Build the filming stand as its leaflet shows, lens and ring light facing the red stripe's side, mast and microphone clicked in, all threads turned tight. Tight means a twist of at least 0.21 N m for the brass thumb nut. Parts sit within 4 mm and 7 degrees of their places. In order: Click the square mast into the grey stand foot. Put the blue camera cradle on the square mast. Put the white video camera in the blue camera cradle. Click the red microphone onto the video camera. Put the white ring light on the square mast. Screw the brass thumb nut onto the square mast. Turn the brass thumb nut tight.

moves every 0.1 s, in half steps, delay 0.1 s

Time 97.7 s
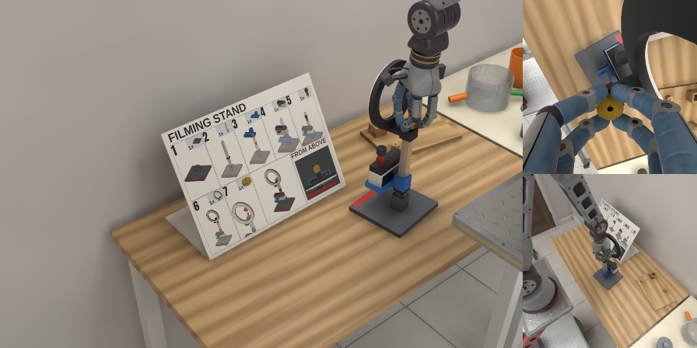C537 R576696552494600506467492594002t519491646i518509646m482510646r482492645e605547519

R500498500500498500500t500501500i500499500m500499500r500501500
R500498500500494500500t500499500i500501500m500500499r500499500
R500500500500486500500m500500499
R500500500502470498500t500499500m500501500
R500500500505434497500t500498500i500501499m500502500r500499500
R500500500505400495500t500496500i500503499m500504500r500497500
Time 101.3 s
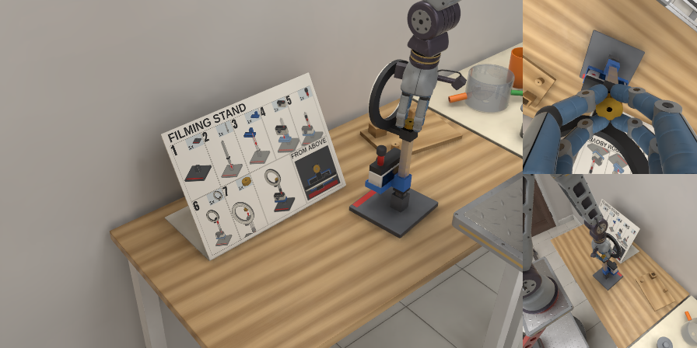C537 R576696552494600506454502411002t519491645i518509645m482509645r482491645e605547519

R500498500493618507500
R500498500493618507500
R500496498493618507500
R500496500493618507500
R500498500493618505500
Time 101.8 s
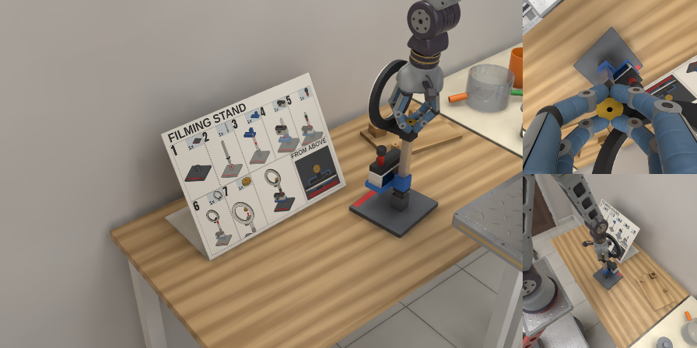C537 R576696552494600505400494503000t519492645i518508645m482508644r482492645e605547520

R500498498493618505500
R500496498495618507500
R500496500495610507500
R500498500495568505500
R500498500498524502500t499504498i500491496m500493497r500507497
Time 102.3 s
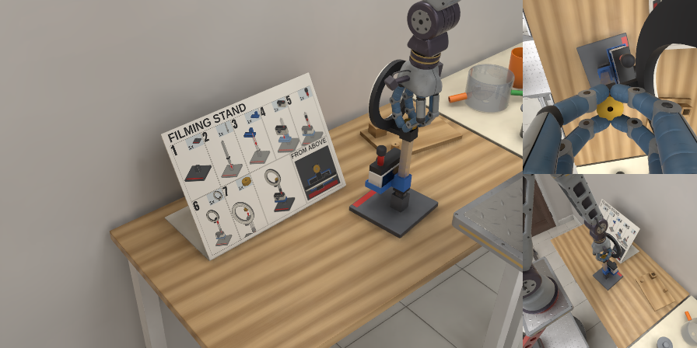C537 R576696552495600506457492590000t519492645i518508645m482508644r482493644e605547519

Rt499503499i500493497m500494498r500505498
Rt499502499i500494497m500495499r500504499
hold
hold
R500496498
hold
